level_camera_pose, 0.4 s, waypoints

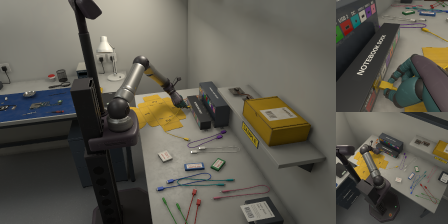R 101 932 1568, 61 79 7, 14 -2 -99, 3, tips 16 35 124, 16 60 125, 6 45 62, -10 43 56, -22 42 51. Base. Camera 1819, -2 53 85, 100 4 0
R525733642561579507514498401003t500500500i500500500m500500500r500500500l500500500 B500500500

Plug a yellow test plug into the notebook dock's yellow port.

R526734642570570508513499401000t507531486i507467483l501500501
